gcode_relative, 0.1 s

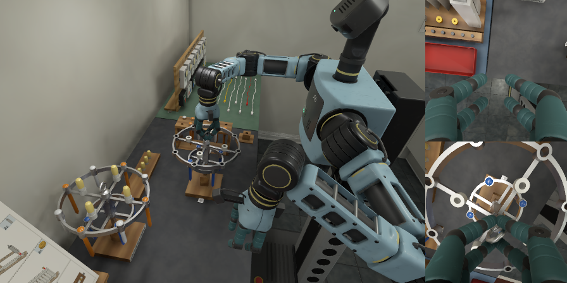R 454 5 285, 0 0 -100, -91 -41 0, 0, tips 19 -6 131, 19 7 130, -19 6 130, -19 -7 130. L 300 440 351, 20 1 -98, 10 -100 1, 23, tips 18 19 131, 19 -19 131, -19 -19 131, -19 20 131. Base. Camera 328 766 854, 10 -78 -61, -99 -17 4

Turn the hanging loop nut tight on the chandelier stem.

T1 G91 G1 X-0.7 Y0.0 Z-0.2 A0.0 B0.0 C-12.0 S0.0
T2 G91 G1 X0.0 Y0.0 Z0.0 A0.0 B0.0 C0.0 S23.1
